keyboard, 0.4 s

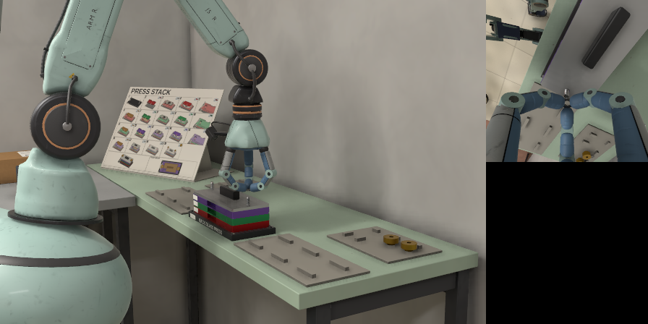R 7 279 1241, 0 100 0, 89 0 46, 10, tips 0 -12 132, 11 7 132, -11 7 132. Base. Camera 374, 0 17 98, 100 2 0

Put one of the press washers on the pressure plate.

> a1 f5 s1 x10
